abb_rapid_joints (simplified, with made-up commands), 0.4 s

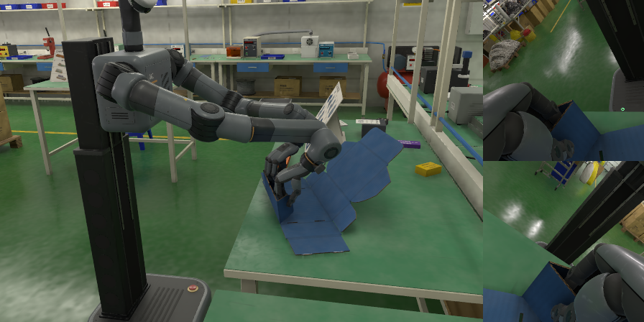R joints 66 24 -61 45 94 -112 -139, 575 -163 840, -3 0 -100, -99 12 3, 0, tips 18 40 122, 24 56 126, 6 51 122, -13 46 120. L joints 49 20 -42 73 87 -99 -90, 522 20 840, -3 -3 -100, 76 65 -4, 0, tips 18 -45 121, 25 -62 125, 6 -54 123, -13 -54 121. Torso joints 661. Base. Camera 666 -1320 1413, -18 92 -35, 98 19 -2
T_ROB_R: MoveAbsJ [66.1,23.8,-60.8,45.1,94.0,-111.8,-139.3], v10, fine, tool0;
T_ROB_R: g_MoveTo 0.0;
T_ROB_R: Set_thumb [17.6,40.2,121.8];
T_ROB_R: Set_index [24.3,56.3,125.6];
T_ROB_R: Set_middle [5.6,50.8,122.3];
T_ROB_R: Set_ring [-12.5,46.1,119.9];
T_ROB_L: MoveAbsJ [49.4,20.5,-41.8,72.6,87.1,-99.4,-89.9], v10, fine, tool0;
T_ROB_L: g_MoveTo 0.0;
T_ROB_L: Set_thumb [17.8,-44.6,121.3];
T_ROB_L: Set_index [24.9,-62.1,124.8];
T_ROB_L: Set_middle [5.6,-54.4,123.3];
T_ROB_L: Set_ring [-13.2,-53.9,121.3];
Set_torso [661.2];
Set_base [0.0,0.0,0.0];

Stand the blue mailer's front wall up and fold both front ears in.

T_ROB_R: MoveAbsJ [62.9,29.0,-56.8,52.1,96.0,-107.7,-128.3], v80, fine, tool0;
T_ROB_R: Set_thumb [17.1,58.4,114.0];
T_ROB_R: Set_index [22.3,33.9,115.0];
T_ROB_R: Set_middle [5.6,47.1,121.1];
T_ROB_R: Set_ring [-12.6,45.9,119.8];
T_ROB_L: MoveAbsJ [44.3,24.3,-39.7,82.0,83.7,-93.6,-79.1], v100, fine, tool0;
T_ROB_L: Set_thumb [16.7,-59.3,114.5];
T_ROB_L: Set_index [22.9,-42.3,116.8];
T_ROB_L: Set_middle [5.6,-48.5,119.8];
T_ROB_L: Set_ring [-13.5,-54.0,121.3];
